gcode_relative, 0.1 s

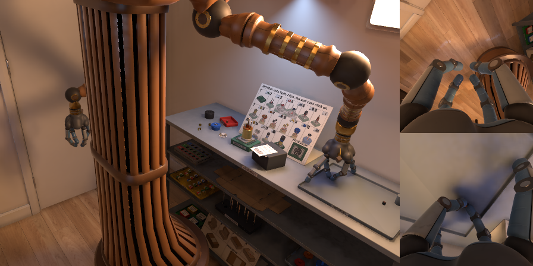R 567 -562 823, 0 0 -100, 33 94 0, 3, tips 0 -11 178, 128 0 170, 0 11 178, -128 0 172. L -115 558 702, 0 0 -100, 99 17 0, 30, tips 0 25 179, 24 0 179, 0 -25 179, -25 0 179. Base. Camera -652 -1023 1589, 60 66 -45, 76 -65 5

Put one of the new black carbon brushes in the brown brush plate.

T1 G91 G1 X0.1 Y0.0 Z4.8 A0.0 B0.0 C0.0 S0.0
T1 M100 (index) -2.7 0.0 1.3
T1 M100 (ring) 1.9 0.0 0.8
T2 G91 G1 X0.0 Y0.0 Z0.0 A0.0 B0.0 C0.0 S30.3
